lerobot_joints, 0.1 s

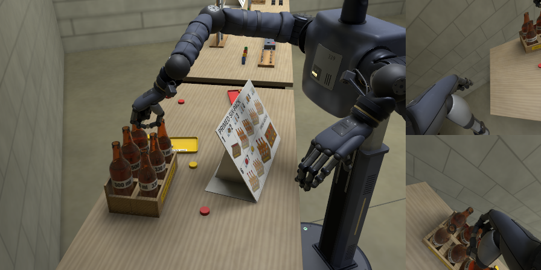R joints 101 17 -107 74 67 -71 81, 684 -80 287, -1 0 -100, 96 -29 -1, 1, tips 18 35 106, 19 57 108, 7 45 63, -10 43 56, -22 42 51. L joints 0 74 36 126 78 -96 26, 403 413 400, 0 0 -100, -100 0 0, 96, tips 15 12 123, 21 -106 124, 4 -106 125, -13 -107 122, -28 -104 102. Torso joints 801. Base. Camera 848 918 903, -27 -79 -54, -94 34 -2
{"right_j1.pos": 100.6, "right_j2.pos": 16.5, "right_j3.pos": -107.2, "right_j4.pos": 73.7, "right_j5.pos": 67.1, "right_j6.pos": -70.8, "right_j7.pos": 80.9, "right_grip.pos": 1, "right_thumb_x.pos": 17.6, "right_thumb_y.pos": 34.5, "right_thumb_z.pos": 105.6, "right_index_x.pos": 18.9, "right_index_y.pos": 57.1, "right_index_z.pos": 107.6, "right_middle_x.pos": 6.5, "right_middle_y.pos": 44.8, "right_middle_z.pos": 62.7, "right_ring_x.pos": -10.4, "right_ring_y.pos": 42.6, "right_ring_z.pos": 55.8, "right_little_x.pos": -21.9, "right_little_y.pos": 41.7, "right_little_z.pos": 50.7, "left_j1.pos": -0.1, "left_j2.pos": 74.0, "left_j3.pos": 36.0, "left_j4.pos": 126.3, "left_j5.pos": 78.4, "left_j6.pos": -95.7, "left_j7.pos": 26.1, "left_grip.pos": 100, "left_thumb_x.pos": 15.0, "left_thumb_y.pos": 12.0, "left_thumb_z.pos": 123.1, "left_index_x.pos": 21.1, "left_index_y.pos": -105.6, "left_index_z.pos": 124.2, "left_middle_x.pos": 3.9, "left_middle_y.pos": -106.2, "left_middle_z.pos": 125.3, "left_ring_x.pos": -12.6, "left_ring_y.pos": -106.9, "left_ring_z.pos": 121.5, "left_little_x.pos": -28.1, "left_little_y.pos": -104.4, "left_little_z.pos": 102.2, "t1.pos": 801.3, "forward.pos": 0.0, "left.pos": 0.0, "turn_left.pos": 0.0}

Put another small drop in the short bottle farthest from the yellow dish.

{"right_j1.pos": 99.3, "right_j2.pos": 11.2, "right_j3.pos": -106.6, "right_j4.pos": 66.4, "right_j5.pos": 67.7, "right_j6.pos": -70.3, "right_j7.pos": 80.0, "right_grip.pos": 0, "right_thumb_x.pos": 18.6, "right_thumb_y.pos": 38.9, "right_thumb_z.pos": 103.5, "right_index_x.pos": 19.8, "right_index_y.pos": 51.4, "right_index_z.pos": 104.9, "right_middle_x.pos": 6.5, "right_middle_y.pos": 44.8, "right_middle_z.pos": 62.6, "right_ring_x.pos": -10.7, "right_ring_y.pos": 42.8, "right_ring_z.pos": 55.5, "right_little_x.pos": -21.5, "right_little_y.pos": 41.7, "right_little_z.pos": 50.6, "left_j1.pos": 0.0, "left_j2.pos": 74.1, "left_j3.pos": 36.0, "left_j4.pos": 126.4, "left_j5.pos": 78.5, "left_j6.pos": -95.8, "left_j7.pos": 26.3, "left_grip.pos": 100, "left_thumb_x.pos": 15.0, "left_thumb_y.pos": 12.0, "left_thumb_z.pos": 123.1, "left_index_x.pos": 21.1, "left_index_y.pos": -105.6, "left_index_z.pos": 124.2, "left_middle_x.pos": 3.9, "left_middle_y.pos": -106.2, "left_middle_z.pos": 125.3, "left_ring_x.pos": -12.6, "left_ring_y.pos": -106.9, "left_ring_z.pos": 121.5, "left_little_x.pos": -28.1, "left_little_y.pos": -104.4, "left_little_z.pos": 102.2, "t1.pos": 801.2, "forward.pos": 0.1, "left.pos": 0.0, "turn_left.pos": 0.0}
